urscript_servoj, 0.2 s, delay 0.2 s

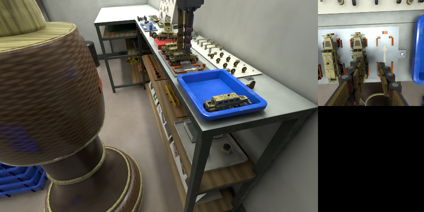R joints -5 14 36 101 0 29 5, 525 48 864, 0 0 -100, 0 -100 0, 29. Torso joints 223. Base. Camera 303 -500 1052, 16 77 -62, 97 -23 -4
servoj([-0.0917, 0.2460, 0.6256, 1.7574, 0.0065, 0.5040, 0.0891])
rq_move(199)
set_torso([0.223])
set_base([0.000, 0.000, 0.0000])

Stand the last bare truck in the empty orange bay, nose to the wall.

servoj([0.0870, 0.2443, 0.6256, 1.7561, 0.0034, 0.5081, -0.0865])
set_base([0.000, 0.000, 0.0002])
